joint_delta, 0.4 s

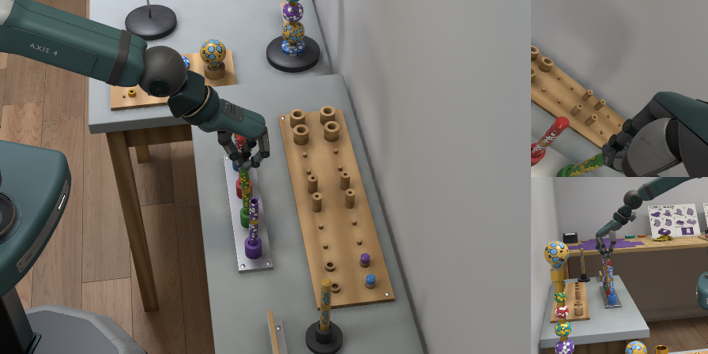R joints -16 -4 119 27 0, 503 141 160, 0 0 -100, 96 28 0, 0, tips 14 40 124, 23 47 125, 6 51 124. Torso joints 491. Base. Camera 835 -831 1210, -20 65 -73, 96 27 -2

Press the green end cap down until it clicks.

R500500497503500500t501497500i502510502m501506501 B500500500
